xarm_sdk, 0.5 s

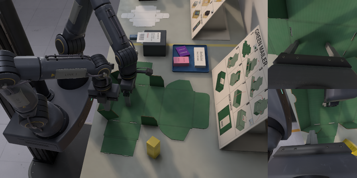R 327 -111 92, -1 0 -100, 100 3 -1, 0. L 382 33 15, 0 0 -100, 3 -100 0, 98. Base. Camera 656 -811 1039, -19 64 -74, 97 22 -6
right.set_servo_cartesian([326.6, -110.5, 92.1, -179.7, 0.0, 91.8])
right.set_gripper_position(0)
left.set_servo_cartesian([381.8, 32.9, 14.8, 180.0, -0.1, 1.8])
left.set_gripper_position(755)
base.move(0.0, 0.0, 0.0)

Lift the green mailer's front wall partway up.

right.set_servo_cartesian([376.5, -109.0, 84.0, -180.7, 0.0, 92.1])
right.set_gripper_position(2)
left.set_servo_cartesian([381.3, 32.6, 6.5, 180.0, -0.1, 1.8])
base.move(0.1, 0.0, 0.0)
